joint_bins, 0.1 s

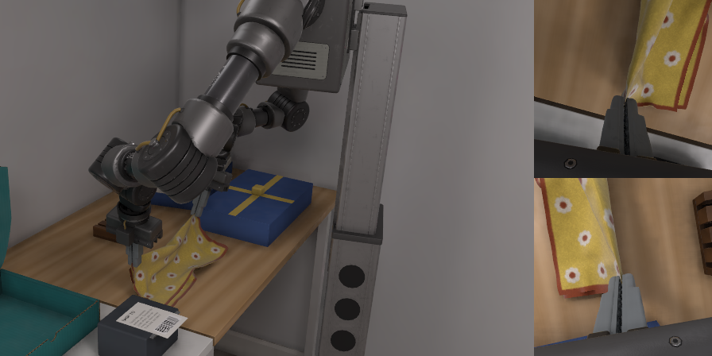R joints 5 15 -54 106 -41 -71 19, 296 -11 855, 20 28 -94, 97 -20 15, 2. L joints 23 49 -58 104 -57 -34 14, 355 278 855, 8 -23 -97, -97 20 -13, 2. Torso joints 944. Base. Camera -98 1488 1560, 13 -92 -36, -98 -17 7

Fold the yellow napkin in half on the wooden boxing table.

133 128 126 118 133 137 124 0 131 122 127 114 131 131 120 0 128 128 128 128
